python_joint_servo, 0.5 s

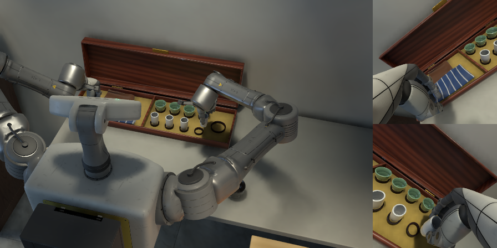R joints 76 48 -81 88 -127 59 -111, 703 -139 105, 0 0 -100, 100 -1 0, 24, tips 15 30 134, 25 70 135, 7 71 135, -11 46 60. L joints 98 74 -123 124 42 -44 96, 610 285 163, -9 0 -100, -100 -1 9, 9, tips 17 -38 135, 24 -63 135, 6 -63 136, -11 -64 132. Torso joints 742. Base. Camera -555 -356 1382, 68 16 -72, 24 -97 2
right.servo_j([1.334, 0.845, -1.422, 1.533, -2.224, 1.029, -1.935])
right.gripper.move(0.024)
right.move_thumb(0.015, 0.030, 0.134)
right.move_index(0.025, 0.070, 0.135)
right.move_middle(0.007, 0.071, 0.135)
right.move_ring(-0.011, 0.046, 0.060)
left.servo_j([1.702, 1.292, -2.144, 2.168, 0.738, -0.770, 1.667])
left.gripper.move(0.009)
left.move_thumb(0.017, -0.038, 0.135)
left.move_index(0.024, -0.063, 0.135)
left.move_middle(0.006, -0.063, 0.136)
left.move_ring(-0.011, -0.064, 0.132)
torso.move(0.742)
base.move(0.000, 0.000, 0.000)

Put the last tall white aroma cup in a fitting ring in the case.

right.servo_j([1.303, 0.770, -1.435, 1.461, -2.269, 0.990, -1.929])
right.gripper.move(0.009)
right.move_thumb(0.013, 0.042, 0.131)
right.move_index(0.024, 0.064, 0.134)
right.move_middle(0.007, 0.065, 0.133)
right.move_ring(-0.011, 0.045, 0.061)
left.servo_j([1.702, 1.292, -2.144, 2.168, 0.737, -0.769, 1.667])
left.move_thumb(0.017, -0.039, 0.135)
left.move_ring(-0.012, -0.064, 0.132)
